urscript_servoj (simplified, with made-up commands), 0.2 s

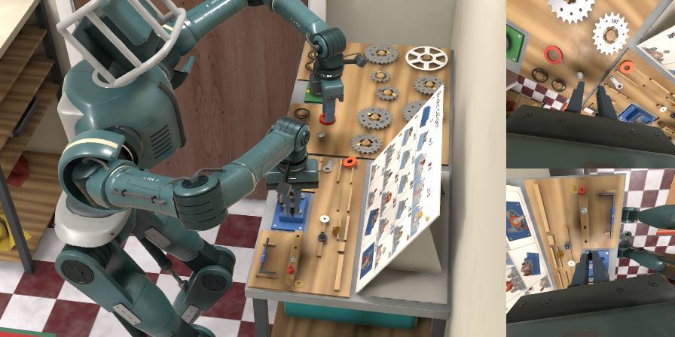R joints 114 32 -109 106 -72 79 -31, 424 -108 122, -1 0 -100, -98 -18 1, 9. L joints 109 50 -107 101 -78 86 68, 467 242 112, -1 -1 -100, 33 -94 0, 24. Torso joints 362. Base. Camera 630 -1411 1428, -16 73 -67, 98 17 -5
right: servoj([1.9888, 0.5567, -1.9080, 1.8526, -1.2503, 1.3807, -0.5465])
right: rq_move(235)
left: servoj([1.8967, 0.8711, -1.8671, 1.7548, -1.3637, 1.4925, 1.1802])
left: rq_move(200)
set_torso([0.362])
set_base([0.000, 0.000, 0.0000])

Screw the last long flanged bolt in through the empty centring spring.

right: servoj([1.9591, 0.5324, -1.8674, 1.8523, -1.2675, 1.4006, -0.8915])
right: rq_move(255)
left: servoj([1.8947, 0.8709, -1.8681, 1.7551, -1.3652, 1.4902, 1.1807])
set_torso([0.363])
